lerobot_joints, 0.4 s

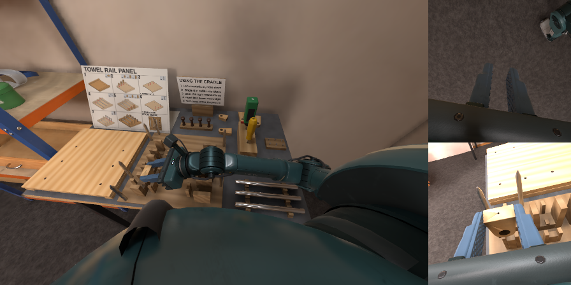R joints 33 30 -62 123 -148 41 14, 384 81 145, 39 84 -38, 90 -43 -1, 38. L joints 84 100 -85 128 -90 89 -18, 288 418 166, -1 1 -100, -71 -70 0, 20. Torso joints 361. Base. Head -20 48. Camera 103 -27 527, 63 -23 -74, -34 -94 0
{"right_j1.pos": 32.8, "right_j2.pos": 29.7, "right_j3.pos": -62.4, "right_j4.pos": 123.4, "right_j5.pos": -147.9, "right_j6.pos": 41.1, "right_j7.pos": 13.9, "right_grip.pos": 34, "left_j1.pos": 83.7, "left_j2.pos": 100.3, "left_j3.pos": -84.7, "left_j4.pos": 127.7, "left_j5.pos": -89.6, "left_j6.pos": 89.3, "left_j7.pos": -17.8, "left_grip.pos": 18, "t1.pos": 361.0, "forward.pos": 0.0, "left.pos": 0.0, "turn_left.pos": 0.0, "pan.pos": -20.0, "tilt.pos": 47.9}

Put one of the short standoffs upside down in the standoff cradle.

{"right_j1.pos": 33.8, "right_j2.pos": 26.1, "right_j3.pos": -63.1, "right_j4.pos": 119.3, "right_j5.pos": -148.2, "right_j6.pos": 41.2, "right_j7.pos": 13.1, "right_grip.pos": 0, "left_j1.pos": 83.7, "left_j2.pos": 100.3, "left_j3.pos": -84.8, "left_j4.pos": 127.6, "left_j5.pos": -89.6, "left_j6.pos": 89.3, "left_j7.pos": -17.8, "left_grip.pos": 18, "t1.pos": 360.9, "forward.pos": -0.2, "left.pos": 0.3, "turn_left.pos": 0.0, "pan.pos": -19.9, "tilt.pos": 47.9}
